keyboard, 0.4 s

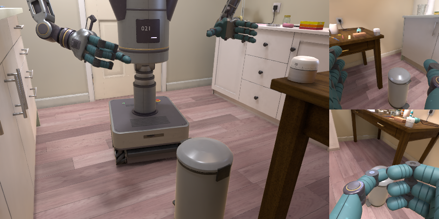R -160 192 975, 94 28 -21, -16 -17 -97, 0, tips 0 -1 231, 37 18 173, 0 19 174, -37 18 173. L 362 115 1337, -7 7 -100, -100 4 7, 202, tips 0 120 232, 37 -117 234, 0 -117 234, -37 -117 234. Camera 1014, 1 39 92, 100 -2 0

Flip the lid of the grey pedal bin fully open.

R> d63 f64 w27 k6 q3 j14 thumb 0 1 1 middle 0 -1 -1
